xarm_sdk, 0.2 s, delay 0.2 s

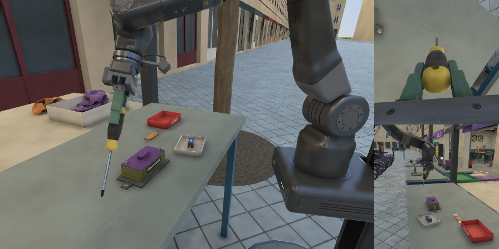R 603 213 225, 8 49 -87, -28 85 46, 31. Base. Camera 364 643 404, 16 -91 -38, -99 -17 0
arm.set_servo_cartesian([603.2, 212.6, 224.6, 152.3, 11.7, -167.8])
arm.set_gripper_position(241)
base.move(0.0, 0.0, 0.0)

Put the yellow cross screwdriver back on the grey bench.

arm.set_servo_cartesian([613.7, 267.7, 194.0, 142.1, -12.6, -204.5])
arm.set_gripper_position(0)
base.move(0.0, -0.1, 0.0)
